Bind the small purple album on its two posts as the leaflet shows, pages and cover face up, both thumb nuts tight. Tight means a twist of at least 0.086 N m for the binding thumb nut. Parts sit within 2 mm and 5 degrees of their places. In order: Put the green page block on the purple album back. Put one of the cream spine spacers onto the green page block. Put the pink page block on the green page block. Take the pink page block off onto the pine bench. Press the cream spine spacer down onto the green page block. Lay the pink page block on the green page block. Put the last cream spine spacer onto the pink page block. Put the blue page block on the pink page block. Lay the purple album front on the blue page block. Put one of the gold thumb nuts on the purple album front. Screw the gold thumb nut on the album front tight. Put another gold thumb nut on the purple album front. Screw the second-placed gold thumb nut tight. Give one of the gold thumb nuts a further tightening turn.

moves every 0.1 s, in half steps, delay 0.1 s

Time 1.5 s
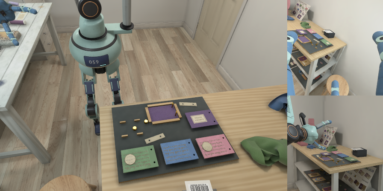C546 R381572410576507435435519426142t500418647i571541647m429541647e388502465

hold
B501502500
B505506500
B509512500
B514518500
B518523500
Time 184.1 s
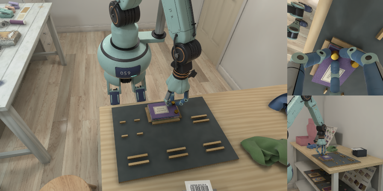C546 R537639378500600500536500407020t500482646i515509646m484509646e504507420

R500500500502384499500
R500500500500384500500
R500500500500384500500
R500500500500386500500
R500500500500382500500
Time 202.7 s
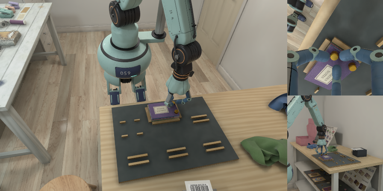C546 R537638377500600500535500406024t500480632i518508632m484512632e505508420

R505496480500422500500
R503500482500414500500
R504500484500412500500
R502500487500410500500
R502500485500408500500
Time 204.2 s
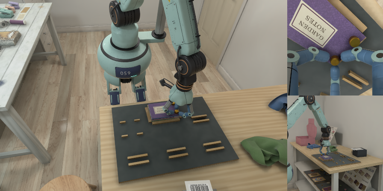C546 R539643367500600500594500535024t500480632i518510632m483510632e507514413

hold
Ri496498500m504498500
Rt500504500i496498500m504497500
Rt500499500i496498500m504497500
Ri496498500m499500500
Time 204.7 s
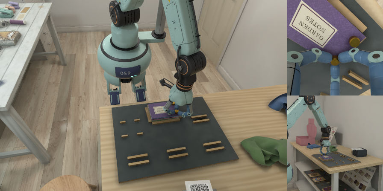C546 R539643367500600499594500535014t500485633i513507633m487508633e507514413

Rt500502499i498499499m503498498
R500502500t500508496i492495493m510495493
Rt500511494i488493490m514492490
hold
Rt500508495m512493491
Ri489494492
R500500500500506500500
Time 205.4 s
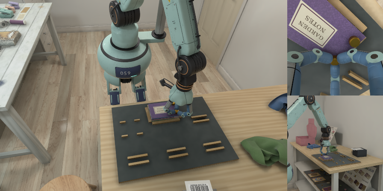C546 R539643367500600500594501535011t500486632i511506632m488507632e507514413

R500500500500520500500
R500500500500536500500
R500500500500554500500
R500500500500566500500
R500500500500574500500
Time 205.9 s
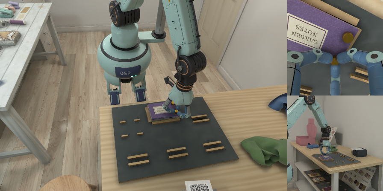C546 R539643367500600500600500496011t500486632i512506632m488508632e507514413

R500500500500574500500
R500500500500574500500
R500500500498572501500i487496492m511491491
R500500500498572501500
R500500500500568500500
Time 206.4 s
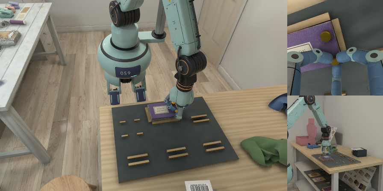C546 R539643367499600500578500438011t500487632i513503632m490510632e507514413

R500500500500558500500t500508495i486500492m509487491
R498500501500542500500
R498500501500520500500t500509494i484499491m510485489
Rt500510493i482499489m512484487
Rt500512492i481498487m513483485
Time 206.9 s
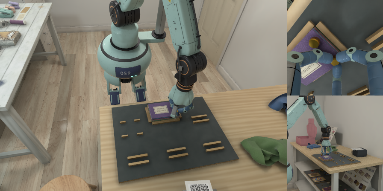C546 R539643367499600500549500413011t500487632i512503632m490511632e507514413

hold
R498500501500494500500t500507495i488498493m509489492
R498500501500484500500t500501499i498500499m502498499
R498496501500474500500t500498500i502501500m499501500
R498492501502464499500t500496500i503502500m497502500
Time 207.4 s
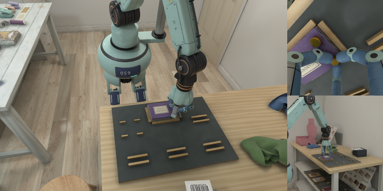C546 R539643367499600500556500417012t500487632i513504632m490511633e507514413

R499484498500464500500t500491501i507505500m492503500
R499474498498476499500t500482502i517512502m481507502
R499464502495486497500t500482507i518513508m480508508
R495452506488494493500t500486506m485505506
R496442507482498487500m493502504
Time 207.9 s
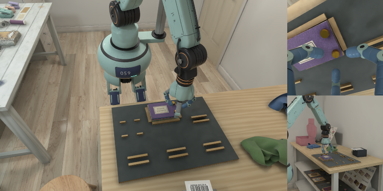C546 R539634367502600495574495433055t500465638i532517639m469519639e504508419

R495436510477500484500t500497502
R495434512474500482500t500497502
R498438513474500481500t500499500
R498444513471500479500t500500499
R498452515471500479500t500501499
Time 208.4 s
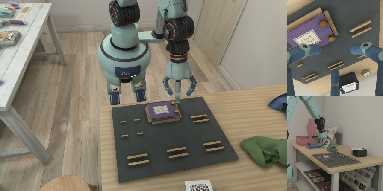C546 R538618369518595474571469437061t500462640i534519640m467519640e494497433

R500458515471500479500t500500501
R499466513474500481500
R501476510479498483500
R502486508484498488500
R503492503490500493500
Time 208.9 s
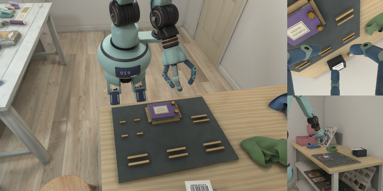C546 R538608372535580452563442449061t500462641i534519640m467519640e485491448

R502496501
hold
hold
hold
hold
